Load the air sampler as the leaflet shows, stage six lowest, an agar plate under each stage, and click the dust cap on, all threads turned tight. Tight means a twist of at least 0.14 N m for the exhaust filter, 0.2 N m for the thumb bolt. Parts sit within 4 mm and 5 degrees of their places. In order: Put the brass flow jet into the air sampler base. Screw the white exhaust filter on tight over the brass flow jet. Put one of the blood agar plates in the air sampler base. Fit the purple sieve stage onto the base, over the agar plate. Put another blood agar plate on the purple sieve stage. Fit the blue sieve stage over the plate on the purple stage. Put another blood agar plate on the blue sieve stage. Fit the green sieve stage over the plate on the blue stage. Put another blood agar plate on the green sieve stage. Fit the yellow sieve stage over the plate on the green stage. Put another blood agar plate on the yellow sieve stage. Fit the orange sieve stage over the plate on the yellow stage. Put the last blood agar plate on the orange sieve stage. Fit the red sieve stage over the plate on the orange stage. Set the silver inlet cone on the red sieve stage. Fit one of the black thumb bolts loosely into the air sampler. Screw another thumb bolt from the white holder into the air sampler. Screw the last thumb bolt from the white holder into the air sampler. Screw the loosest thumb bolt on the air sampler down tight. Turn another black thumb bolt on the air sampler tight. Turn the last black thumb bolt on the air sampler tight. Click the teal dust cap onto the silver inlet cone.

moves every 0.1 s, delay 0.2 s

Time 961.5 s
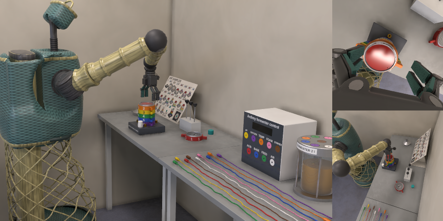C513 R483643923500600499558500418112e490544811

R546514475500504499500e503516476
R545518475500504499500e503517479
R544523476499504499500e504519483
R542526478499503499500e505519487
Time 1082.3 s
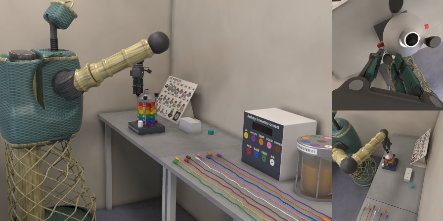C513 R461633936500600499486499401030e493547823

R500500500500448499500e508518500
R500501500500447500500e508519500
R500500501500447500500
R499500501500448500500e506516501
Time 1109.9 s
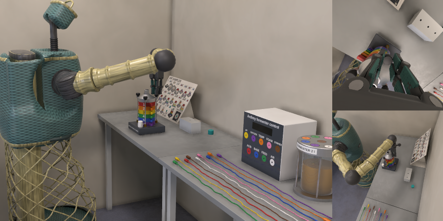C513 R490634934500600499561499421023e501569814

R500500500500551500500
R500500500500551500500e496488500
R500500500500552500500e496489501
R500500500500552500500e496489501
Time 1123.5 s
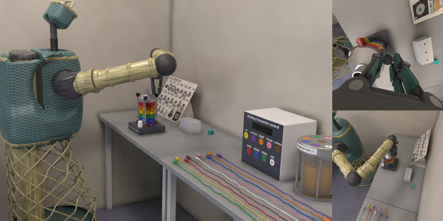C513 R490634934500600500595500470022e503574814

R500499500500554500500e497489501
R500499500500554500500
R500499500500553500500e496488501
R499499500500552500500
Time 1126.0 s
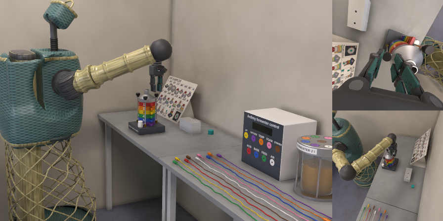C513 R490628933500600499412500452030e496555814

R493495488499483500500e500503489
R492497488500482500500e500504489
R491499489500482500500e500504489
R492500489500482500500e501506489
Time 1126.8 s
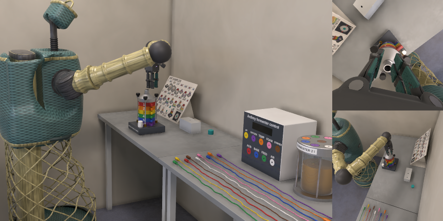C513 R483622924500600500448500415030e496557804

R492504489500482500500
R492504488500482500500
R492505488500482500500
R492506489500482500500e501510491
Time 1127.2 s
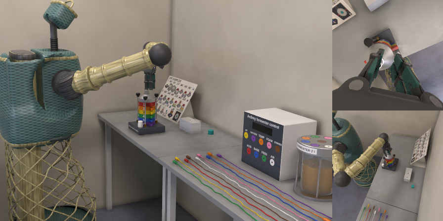C513 R480623919500600499473499404030e496560799

R492508489499483500500
R493509489499484500500
R493509491500486501500
R494507493500488501500
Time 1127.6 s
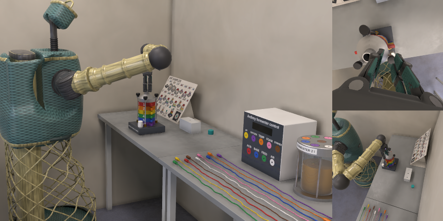C513 R477626913500600499500499400030e496564795

R496505495500492500500
R498504497500493500500e501506498
R499502499500478500500e502508500
R500501500500460500500e503510501
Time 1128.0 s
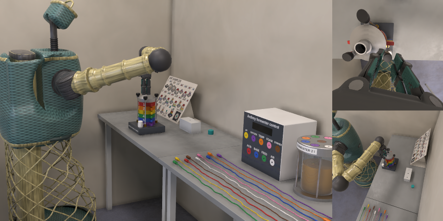C513 R474629910500600499518499402030e496566791

R500500500500451500500e504512501
R500499500500449500500
R499500500500449500500e503510502
R499500501500449499500e504513501
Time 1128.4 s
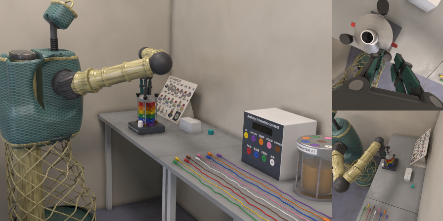C513 R474630909500600499564500423030e497570791

R500500501500448499500
R500500500500448500500e502508501
R499500500500449500500e503511501
R500500500500449500500e503512502
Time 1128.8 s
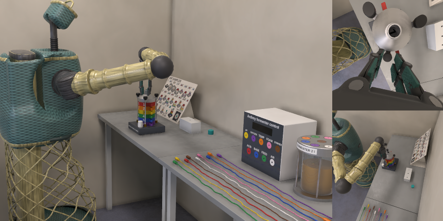C513 R474630910500600499600500491030e498574792

R500500500499449500500
R500500500500449500500e502509502
R500499501500449499500e503511501
R500500500500449499500
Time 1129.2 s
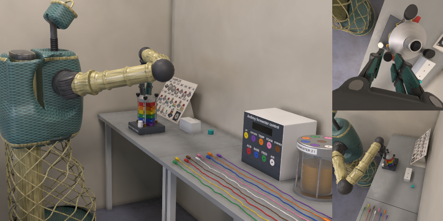C513 R474630909500600499577501564030e499578792

R500500500500449500500e502509501
R499500500500449500500
R499500500500449500500e502510502
R500499501500448500500
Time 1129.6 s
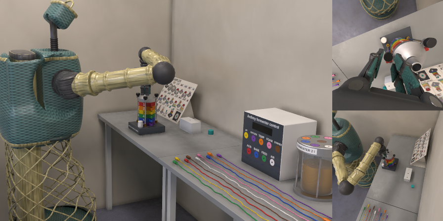C513 R474629909500600499510501600030e500583793

R500500501499448500500e503511503
R500500500500449500500
R500501500500449500500e502510500
R499500500500451500500
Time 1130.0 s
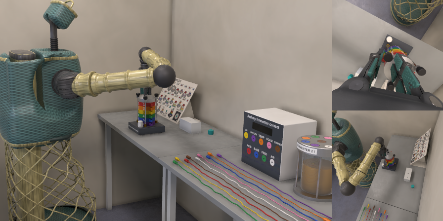C513 R474629910500600499437501577030e501587794

R499500501500469500500
R500500501500489500500
hold
hold
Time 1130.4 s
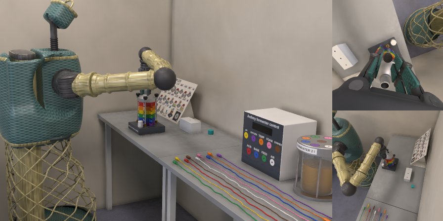C513 R474630910500600499403500523030e502589794

hold
R499504500e500504501
R499508501e501507501
R500509501e501507500
R500507501500499499500
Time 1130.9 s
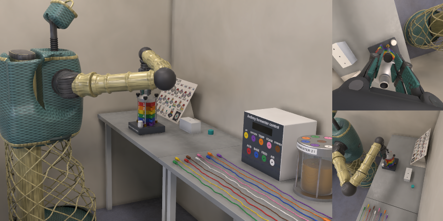C513 R474630910500600499402500521030e502590794

R499504500500495499500
R499501500500492500500
R499500500500494500500
hold
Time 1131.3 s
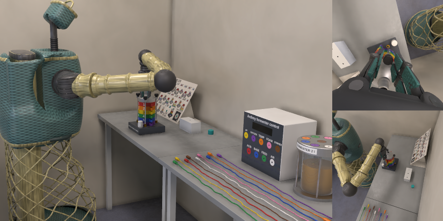C513 R474633910500600499402500518030e502592794

hold
R500500501500500500484
hold
hold
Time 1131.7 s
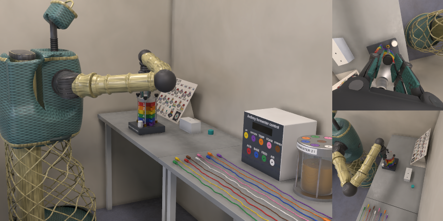C513 R474634910500600499401500513030e502592794

hold
R500500500500503500500
R500500500500522500500e500500500
R500500500500542500500
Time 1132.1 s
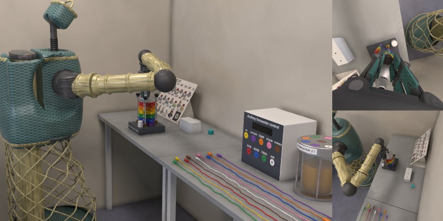C513 R474634910500600499401500513022e502592794

R500500500500550500500e499493497
R500500500500552500500
R500500500500552500500e499494499
R500500500500552500500
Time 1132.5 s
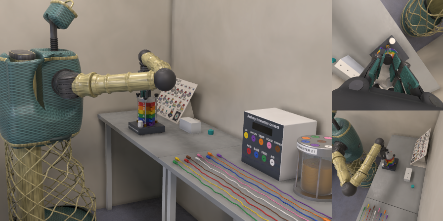C513 R474634910500600499420500560022e502590794

R500500500500553500500e498491500
R500500500500553500500e499494499
R500500500500553500500
R500500500500553500500e498491499
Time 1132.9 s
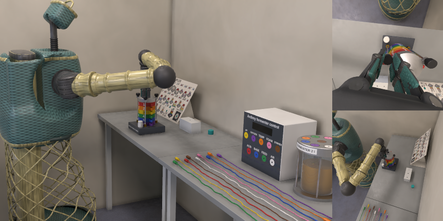C513 R474634910500600499485501599022e501586793

R500500500500553500500
R500500500500553500500e498492499
R500500500500553500500
R500500500500554500500e498491500
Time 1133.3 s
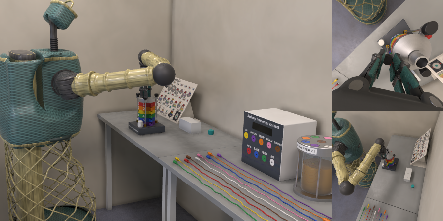C513 R474634910500600499559501581022e500583793

R500500500500554500500e499494498
R500500500500553500500
R500500500500552500500e497489500
R500499500500553500500e498493500
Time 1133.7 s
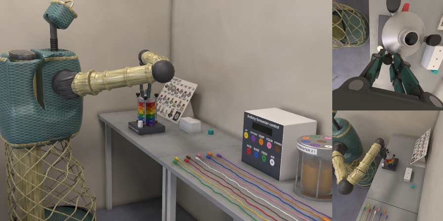C513 R474634910500600499599500514023e500579792

R500499500500553500500
R500499500500552500500e497489500
R500499500500553500500e497490500
R500500500500553500500e497490501
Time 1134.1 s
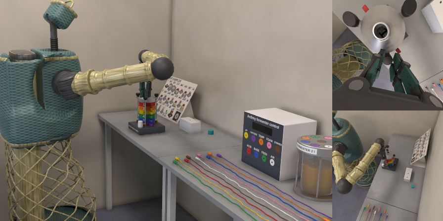C513 R474634910500600499580500441023e499575792

R500500500500553500500e497490500
R500500500500553500500e497491500
R500499500500552500500
R500499500500552500500e497490500
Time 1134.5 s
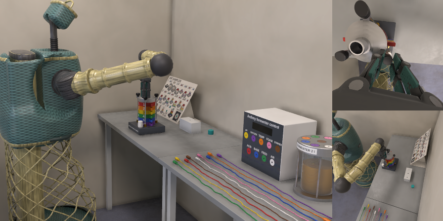C513 R474634910500600499514499401023e497571792

R500499500500554500500
R500500500500549500500e497490500
R500499500500530500500
R500499500500512500500
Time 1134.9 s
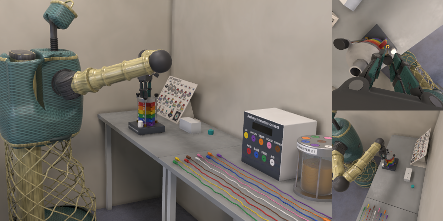C513 R474634910500600499440499420023e496566792

hold
hold
R499499500500501500510
R499499500500501500507
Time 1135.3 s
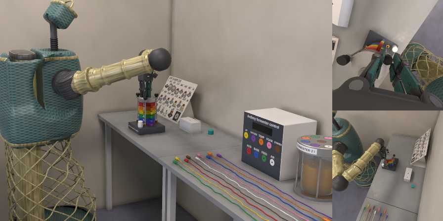C513 R474634910500600499421499439022e495565792

hold
R500500501
R500499501
R500492500
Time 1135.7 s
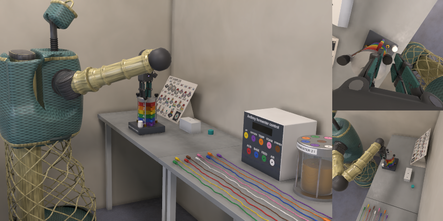C513 R474634910500600499421499439030e495565792

R499483501500499500500
R497477504500494499500e498492504
R496475508499489499500e500493508
R495482511500486500500
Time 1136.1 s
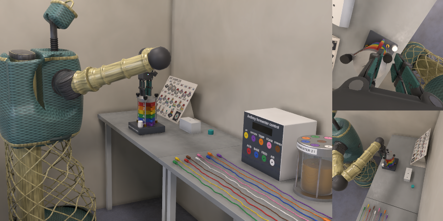C513 R474630910500600500421499439030e495563791

R494490512500484500500
R493495513500482500500
R494497513500482500500e504501515
R494499513500482500500e505504515
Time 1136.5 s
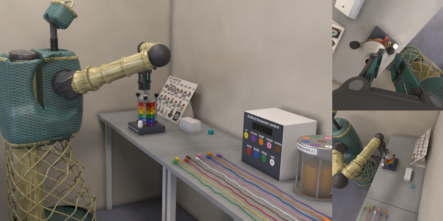C513 R472622914500600499435500424030e495560796

R494501513500482500500e504503516
R493502513500482500500e504503515
R493502513500482500500e504503515
R494501513500482500500e504503515
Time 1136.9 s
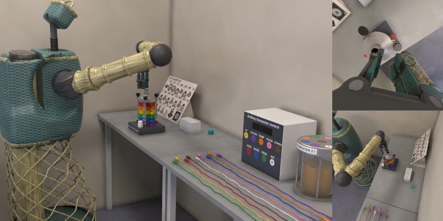C513 R469622920500600499458499409030e497560803

R494502512500483500500e503503516
R493504513500483500500e504504515
R494504513500482500500e504505515
R494505513500482500500e503504515
